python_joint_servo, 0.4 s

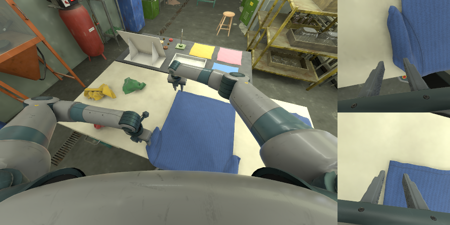R joints 69 9 -89 58 55 -76 73, 768 -82 879, 24 -16 -96, -31 -95 8, 44. L joints 60 40 -100 137 53 -84 79, 333 143 890, -2 -6 -100, -36 -93 7, 47. Torso joints 848. Base. Head 0 58. Camera 126 1 1559, 53 0 -85, 0 -100 0
right.servo_j([1.205, 0.158, -1.549, 1.020, 0.967, -1.334, 1.268])
right.gripper.move(0.044)
left.servo_j([1.040, 0.705, -1.752, 2.399, 0.918, -1.470, 1.371])
left.gripper.move(0.047)
torso.move(0.848)
base.move(0.000, 0.000, 0.000)
head.move(-0.002, 1.011)

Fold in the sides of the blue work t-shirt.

right.servo_j([1.203, 0.110, -1.548, 0.922, 0.950, -1.298, 1.265])
left.servo_j([1.030, 0.698, -1.749, 2.398, 0.912, -1.475, 1.399])
base.move(0.000, 0.000, 0.001)
